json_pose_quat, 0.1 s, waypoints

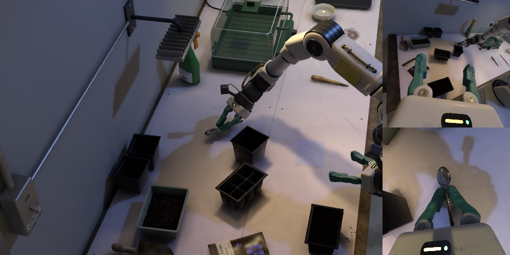R 346 -620 33, 78 -1 -62, -2 -100 0, 4. L 353 -65 336, 28 -91 -29, -96 -29 -3, 72. Camera 1087 656 1378, -33 -66 -67, -87 49 -6
{"right": {"position": [0.346, -0.620, 0.033], "rotation": [0.003, 0.900, -0.009, 0.436], "gripper": 0.004}, "left": {"position": [0.353, -0.065, 0.336], "rotation": [0.346, 0.640, -0.487, 0.483], "gripper": 0.072}}

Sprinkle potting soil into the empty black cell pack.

{"right": {"position": [0.346, -0.619, 0.051], "rotation": [0.004, 0.899, -0.012, 0.437], "gripper": 0.000}, "left": {"position": [0.352, -0.064, 0.336], "rotation": [0.347, 0.639, -0.487, 0.484]}}
